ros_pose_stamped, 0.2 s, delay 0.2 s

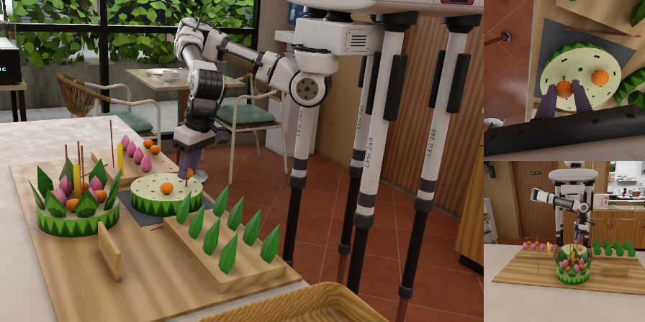R 637 55 91, 10 -18 -98, 88 48 0, 28. Base. Camera 1108 1036 517, -50 -79 -34, -85 52 6
pose: {position: {x: 0.6374, y: 0.0547, z: 0.0907}, orientation: {x: 0.509, y: 0.854, z: -0.053, w: 0.090}}
gripper: {position: 0.0280}
base: {forward: 0.0000, left: 0.0000, turn_left: 0.000}

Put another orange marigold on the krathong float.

pose: {position: {x: 0.6368, y: 0.0552, z: 0.0725}, orientation: {x: 0.510, y: 0.854, z: -0.053, w: 0.090}}
gripper: {position: 0.0002}
base: {forward: -0.0002, left: -0.0002, turn_left: 0.000}
